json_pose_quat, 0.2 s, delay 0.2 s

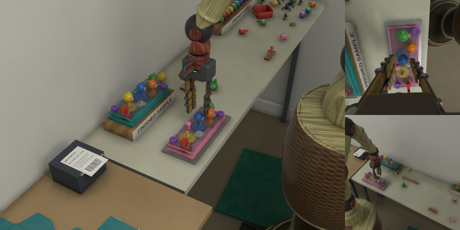R 492 15 97, -1 0 -100, -96 27 1, 39. Base. Camera 247 1080 931, 23 -75 -62, -96 -28 -2
{"arm": {"position": [0.492, 0.015, 0.097], "rotation": [0.002, 0.603, -0.797, -0.002], "gripper": 0.039}, "base": [0.000, 0.000, 0.000]}

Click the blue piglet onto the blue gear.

{"arm": {"position": [0.495, 0.014, 0.099], "rotation": [0.004, 0.603, -0.798, 0.000], "gripper": 0.000}}
